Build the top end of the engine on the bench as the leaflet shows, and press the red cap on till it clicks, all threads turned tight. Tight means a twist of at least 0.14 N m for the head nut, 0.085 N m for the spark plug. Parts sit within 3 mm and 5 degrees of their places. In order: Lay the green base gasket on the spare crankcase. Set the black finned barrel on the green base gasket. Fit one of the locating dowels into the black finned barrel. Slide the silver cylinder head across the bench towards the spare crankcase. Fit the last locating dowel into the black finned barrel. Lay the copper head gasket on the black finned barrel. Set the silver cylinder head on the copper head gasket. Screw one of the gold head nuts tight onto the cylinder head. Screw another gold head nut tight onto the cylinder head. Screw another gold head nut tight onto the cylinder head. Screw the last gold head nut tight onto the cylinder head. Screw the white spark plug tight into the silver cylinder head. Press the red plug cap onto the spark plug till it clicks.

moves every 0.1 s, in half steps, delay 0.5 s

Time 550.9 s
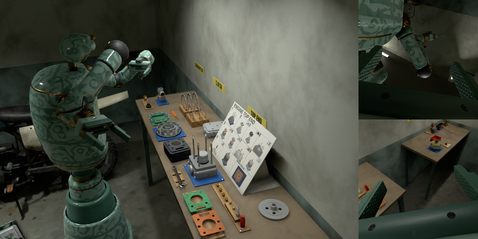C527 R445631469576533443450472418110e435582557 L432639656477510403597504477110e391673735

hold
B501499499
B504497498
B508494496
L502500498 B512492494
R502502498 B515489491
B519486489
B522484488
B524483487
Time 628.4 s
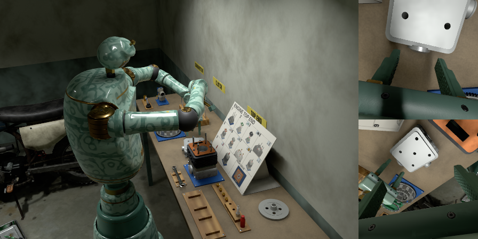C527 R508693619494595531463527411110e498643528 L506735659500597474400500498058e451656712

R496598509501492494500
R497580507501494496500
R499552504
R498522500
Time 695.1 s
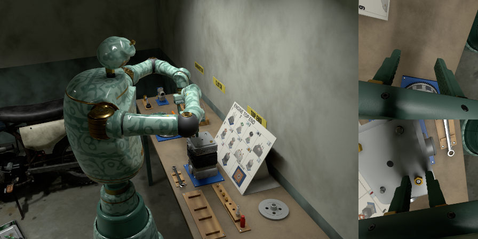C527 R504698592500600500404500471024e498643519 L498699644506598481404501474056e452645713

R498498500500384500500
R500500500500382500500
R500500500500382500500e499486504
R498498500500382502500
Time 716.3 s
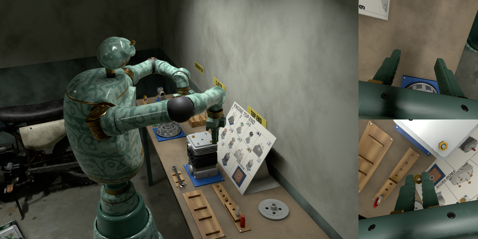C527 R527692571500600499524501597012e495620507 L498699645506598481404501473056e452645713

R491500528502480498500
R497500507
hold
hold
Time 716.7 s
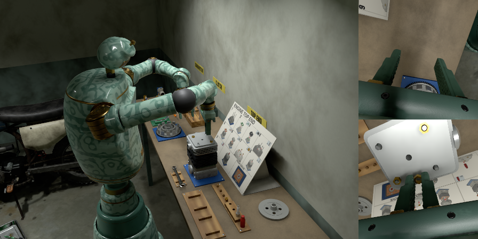C527 R521694591500600499480501598012e496621523 L498699645506598481404501474056e452645713

hold
hold
R500506500500496500500
R500514500500494502500
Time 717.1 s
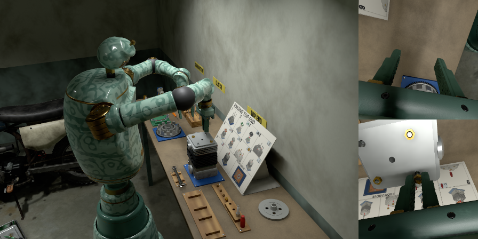C527 R520694597501600500467500595012e496622529 L498699645506598481404501474056e452645713

R498516500
R498512498500498500500
R498506498
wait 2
R500502500500550500500
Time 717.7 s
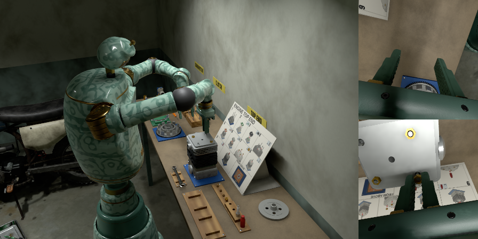C527 R520696597500600500465500594012e497624529 L498699645506598481404501473056e452645713

R500502500500600500500
R500502500500618500500
R500502500500620500500
R500502500500618500500
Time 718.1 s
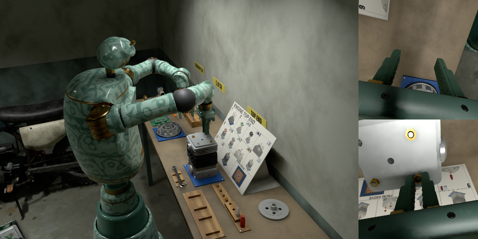C527 R520697597500600500464500593012e497624529 L498699645506598481404501473056e452645713

R500502500500618500500
R500502500500620500500
R500502500500620500500
R500502500500620500500
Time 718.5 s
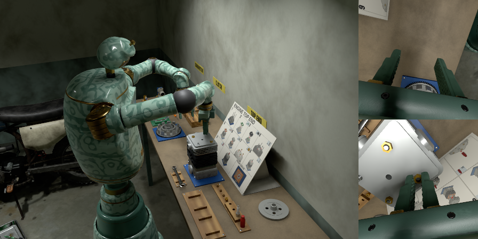C527 R520697597500600500544500590012e497625529 L498699645506598481404501474056e452645713

R500502500500620500500
R500502500500618500500e503520493
R500502500500620500500
R500502500500620500500
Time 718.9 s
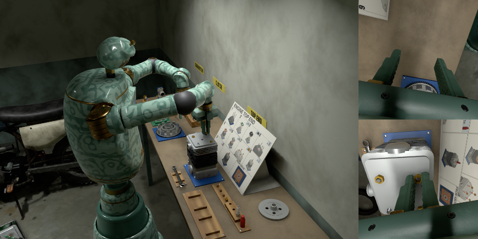C527 R520697596500600500594500533012e497626529 L498699645506598481404501474056e452645713

R500502500500618500500
R500502500500618500500
R500502498500620500500
R500502498500620500500
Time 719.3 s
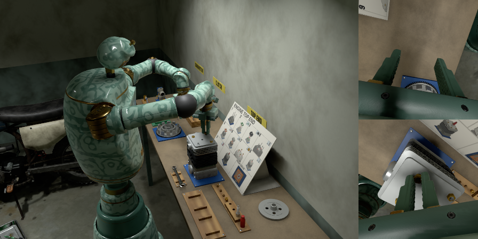C527 R520697597500600500584500446012e498629528 L498699645506598481404501473056e452645713

R500502498500618500500
R500502498500618500500
R500502498500620500500
R500502498500620500500
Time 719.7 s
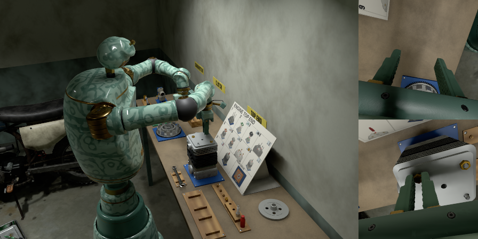C527 R520697597500600500511500401012e498632527 L498699645506598481404501473056e452645713

R500502498498618500500e500528500
R500502498500618500500
R500502498500604500512
R500502498500520502500
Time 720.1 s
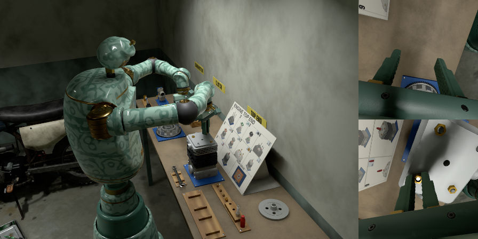C527 R520697597500600500429500430012e498635527 L498699645506598481404501473056e452645713

R500500500500430502500
R498498500500390500500
R498498500500382500500
R498498500500382500500
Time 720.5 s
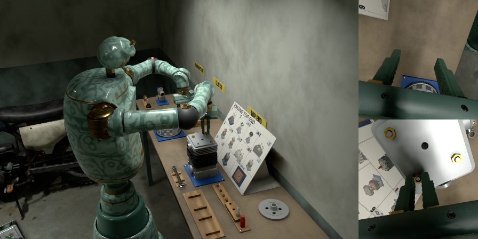C527 R520697597500600500401500510012e498640526 L498699645506598481404501474056e452645713

R498498500500382500500
R500498498502382500500
R500500498502382500500
R500500500500384500500
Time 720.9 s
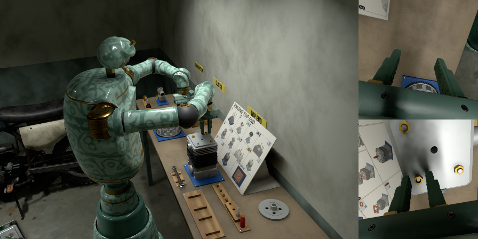C527 R520698596500600500408500462024e498639527 L498699645506598481404501474056e452645713

R498498500500384500500
R498498500500382500500
R500500500500382500500
R500498500500382500500
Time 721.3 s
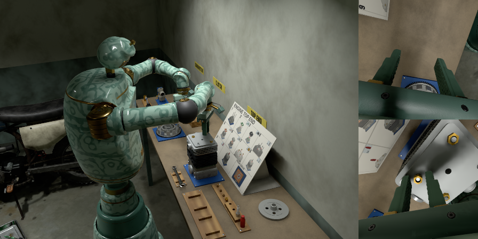C527 R520698596500600500483500401024e498633527 L498699645506598481404501474056e452645713

R498498500500382500500
R498498500500382500500
R500498500500382500496
R500500500500384502500
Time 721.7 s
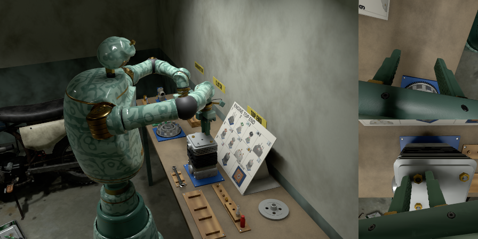C527 R520698597500600500558500418024e498630528 L498699645506598481404501474056e452645713

R500500498500384500500
R500498498502382500500
R498498500500382500500
R498500500500382500500
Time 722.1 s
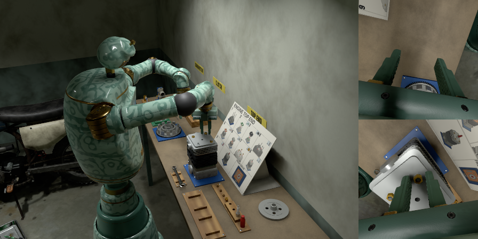C527 R520697597500600500600500495024e497627529 L498699645506598481404501474056e452645713

R500500500500382500500
R500498498500382500500
R500498500500390500500
R498498500500432500500
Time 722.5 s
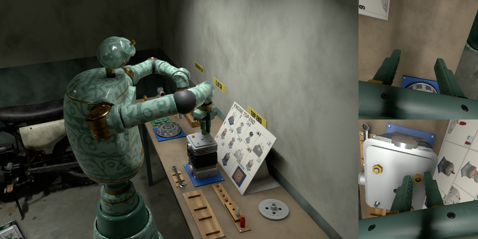C527 R520698596500600500558500581020e497625529 L498699645506598481404501474056e452645713

hold
hold
R500500498500500500500
hold
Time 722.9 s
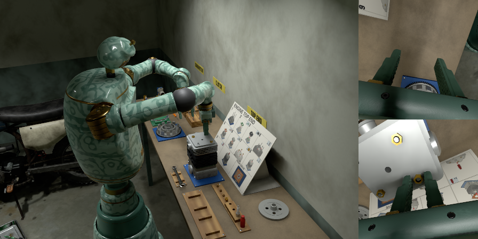C527 R520698596500600500484500599020e497623530 L498699645506598481404501474056e452645713

hold
R500500500500550500480e502508502
R500500500500600500487
R500500500500616500500
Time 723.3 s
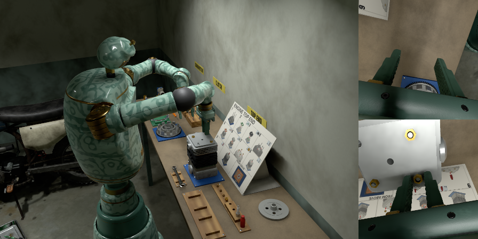C527 R520697596500600500465500594020e496623530 L498699645506598481404501474056e452645713

R500500500500618500500
R500500500500618500495
R500500500500618500500
R500500500500618500500
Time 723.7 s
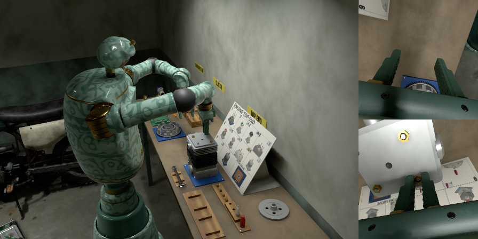C527 R520698597500600500490500600012e497624530 L498699645506598481404501473056e452645713

R500500500500618500500e503516493
R500500500500618500500
R500500500500618500500
R500500500500618500500
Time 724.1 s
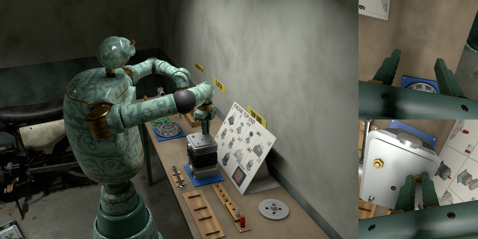C527 R520698596500600500571500570012e497625529 L498699645506598481404501474056e452645713

R500500500500616498500
R500500500500616498500
R500500500500618500500
R500500500500618500500
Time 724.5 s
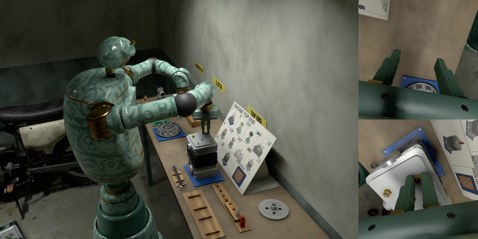C527 R520698596500600500599500487012e497628529 L498699645506598481404501474056e452645713

R500500500500618500500
R500500498500618500500
R500500498500618500500e503524495
R500500498500618500500
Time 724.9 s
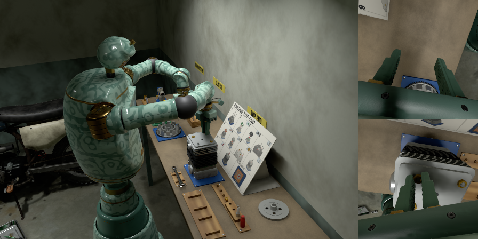C527 R520698597500600500542500409012e498631528 L498699645506598481404501474056e452645713

R500500498500618500500
R500500498498618500500
R500500498498618500500
R500500498500618500500
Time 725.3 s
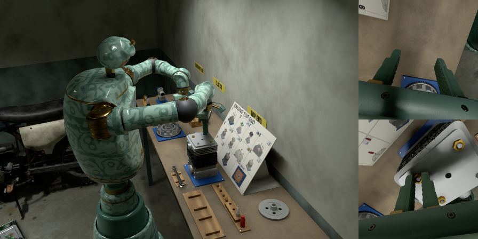C527 R520698597500600500466500406012e498633527 L498699645506598481404501473056e452645713

R500500498500602500512
R500500498500518500500
R498500498500428500500
R498498500500388500500
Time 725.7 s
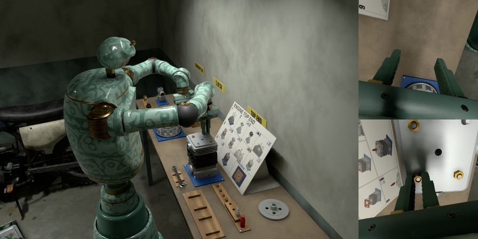C527 R520698597500600500405500468012e498638527 L498699645506598481404501473056e452645713

R498498502500382500500
R498500500500382500500
R500498500500382500500
R500498500500382500500
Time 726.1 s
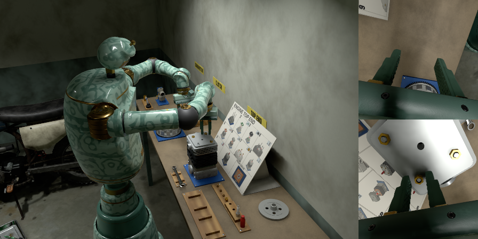C527 R520698596500600500400500506024e498640526 L498699645506598481404501474056e452645713

R498498500500382500500
R498500498500382500500
R500498500500384500500
R500498500500384500500
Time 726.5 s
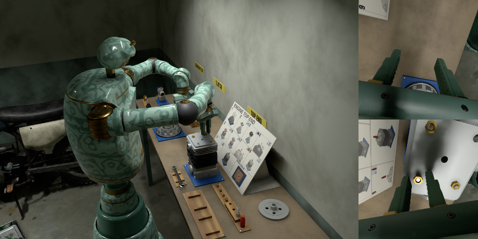C527 R520698596500600500433500426024e498636527 L498699645506598481404501474056e452645713

R500498500500382500500
R498500498500382502500
R498500500500382502500
R500498500502382500500
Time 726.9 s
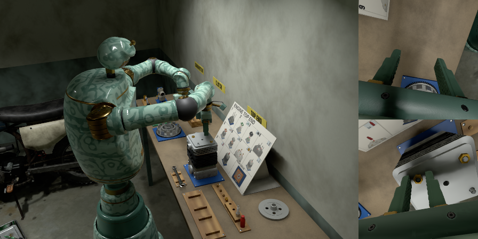C527 R520698596500600500527500404024e498631528 L498699645506598481404501474056e452645713

R500498500502382500496
R498498498500382500500
R498498500500382500500
R500498500500384500500
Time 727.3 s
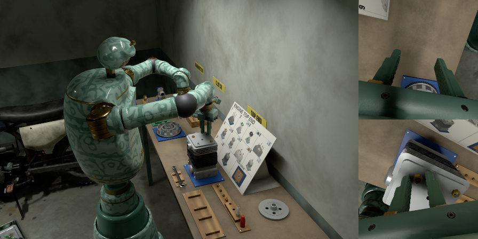C527 R520698596500600500587500451024e498628528 L498699645506598481404501474056e452645713

R500500500500382500500
R500500500500382500500
R498498500500382500500
R498498498500382500500
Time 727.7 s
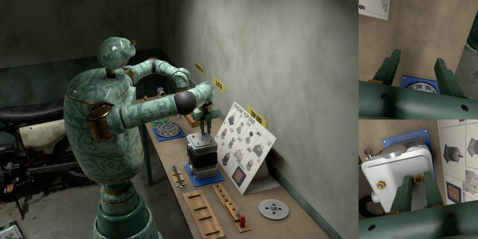C527 R520698596500600500592500538020e497626529 L498699645506598481404501474056e452645713

R500500498500390500500
R500500500500432500500
hold
hold
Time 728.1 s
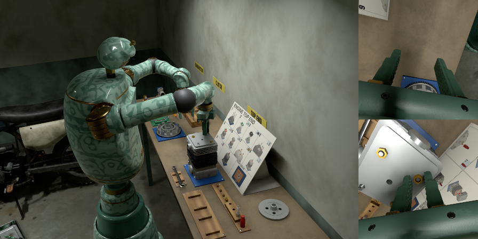C527 R520698597500600500528500596020e497624530 L498699645506598481404501474056e452645713

hold
R498498498500550500480
R500500498500600500487e503512493
R500500500500616500500
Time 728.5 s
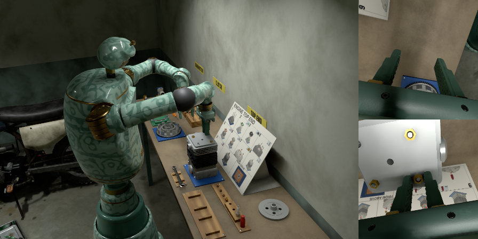C527 R520698597500600500465500594020e496623530 L498699645506598481404501474056e452645713

R500500500500618500500
R500500500500618500500
R500500500500618500495
R500500498500618500500
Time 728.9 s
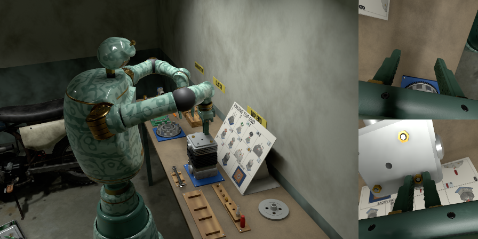C527 R520698596500600500490500599013e496623530 L498699645506598481404501474056e452645713

R500500498500618500500
R500500498500618500500
R500500498500618500500
R500500498500618500500
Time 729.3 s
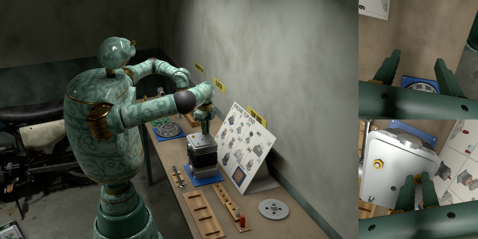C527 R520698597500600500571500570012e497625529 L498699645506598481404501474056e452645713

R500500498500618500500
R500500498498618500500e502516498
R500500498498618500500
R500500498500618500500
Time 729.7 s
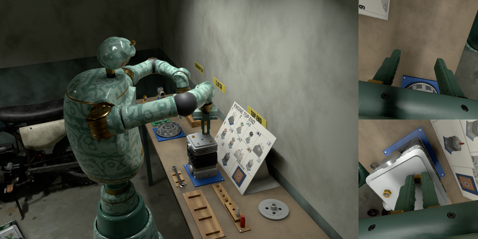C527 R520698597500600500599500488012e497627529 L498699645506598481404501473056e452645713

R500500498500618500500
R500500498498618500500
R500500498498618500500
R500500498500618500500
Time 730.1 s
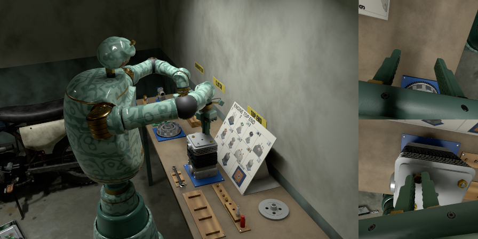C527 R520698597500600500552500415012e498630528 L498699645506598481404501473056e452645713

R500502498500616500500
R500502498498616500500e502526500
R500502498498618500500
R500502500500618500500
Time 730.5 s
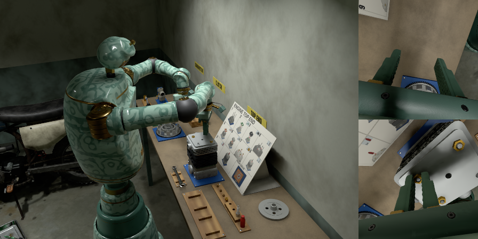C527 R520698597500600500455500411012e498634527 L498699645506598481404501474056e452645713

R500502500500602500512
R500502500500518500500
R500500500500430500500
R498498500500390500500
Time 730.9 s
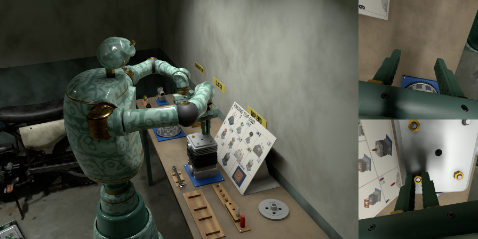C527 R520698597500600500405500468012e498637527 L498699645506598481404501473056e452645713

R498498500500382500500
R498500498500382500500
R500498500502382500500
R500498500502382500500
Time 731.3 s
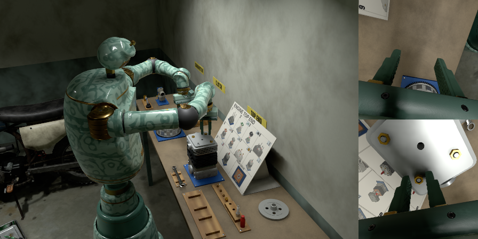C527 R520698596500600500400500505024e498640527 L498699645506598481404501474056e452645713

R498498500500382500500
R498498500500382500500
R500498500500382500500
R498500498500382500500
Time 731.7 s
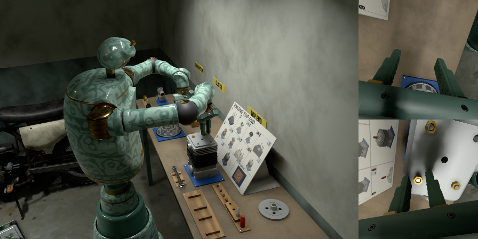C527 R520698597500600500442500419024e498635527 L498699645506598481404501474056e452645713

R498498500500382500500
R500498500500382500500
R500498500500382500500
R500500500500382500500
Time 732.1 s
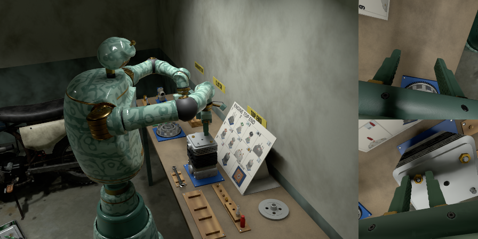C527 R520698597500600500527500404024e498631528 L498699645506598481404501474056e452645713

R498500500500382502496
R498498498500382500500
R500498498502382500500
R500498500500382500500
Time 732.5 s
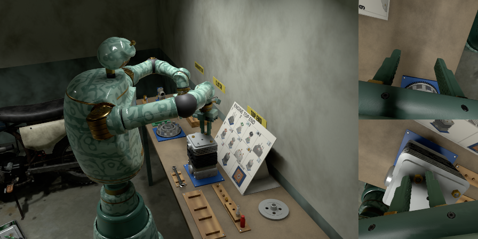C527 R520698596500600500592500462024e497628529 L498699645506598481404501474056e452645713

R500500500500384500500
R498500500500384500500
R498498500500382500500
R500498500500382500500
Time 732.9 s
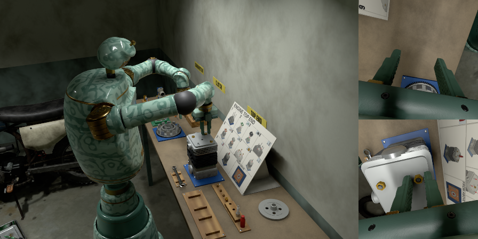C527 R520698596500600500587500549020e497626529 L498699645506598481404501474056e452645713

R500498498500390500500
R498500498500432500500
R500500500500476500500
hold
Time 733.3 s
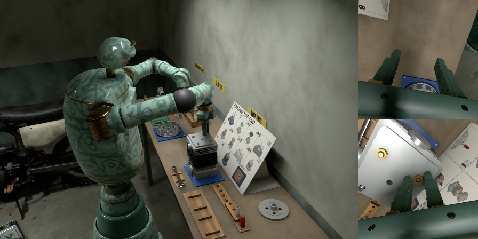C527 R520698597500600500528500596020e497624529 L498699645506598481404501474056e452645713

hold
R498500500500552500480
R498500498500600500487
R498498498500616500500e503512495
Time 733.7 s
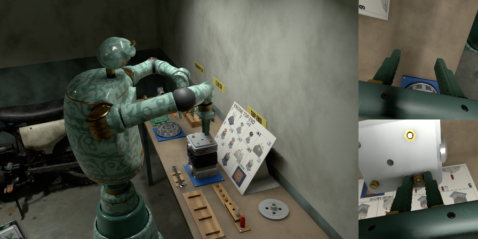C527 R520698596500600500465500594020e496623530 L498699645506598481404501474056e452645713

R498498498500618500500
R498498500500618500500
R498498500500618500500
R498498500500618500500
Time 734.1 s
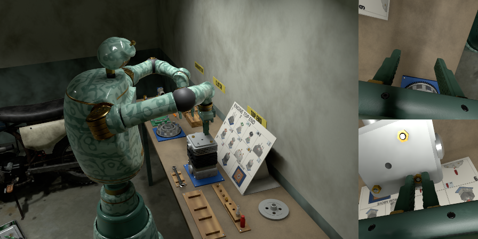C527 R520698597500600500490500600012e496623530 L498699645506598481404501474056e452645713

R498498500500618500500
R500498500500618500500
R500498500500618500500
R500500500500618500500
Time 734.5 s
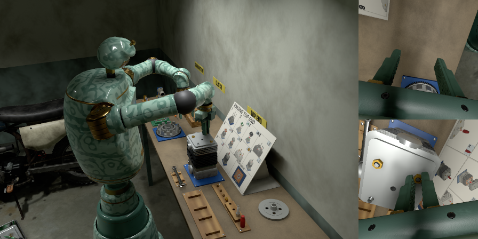C527 R520698596500600500571500570012e497625529 L498699645506598481404501473056e452645713

R500500500500618500500
R500500500500618498500
R500500500500618498500
R500500500500618500500e503522493
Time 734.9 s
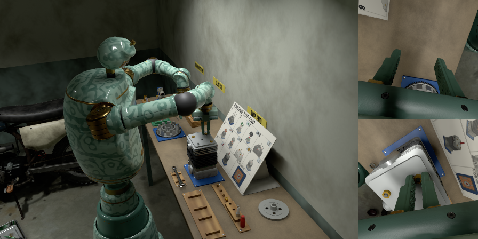C527 R520698596500600500599500488012e497627529 L498699645506598481404501474056e452645713

R500500500500616500500
R500500500500618500500
R500500500500618498500
R500500498500618498500
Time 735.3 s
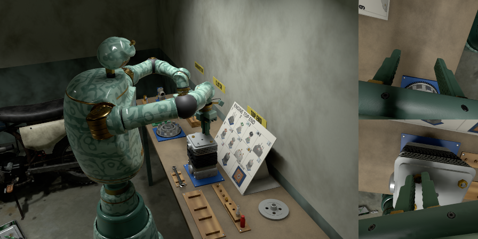C527 R520698596500600500552500415012e498629528 L498699645506598481404501474056e452645713

R500500498500618500500
R500500498500618500500
R500500498500618500500
R500500498500618500500
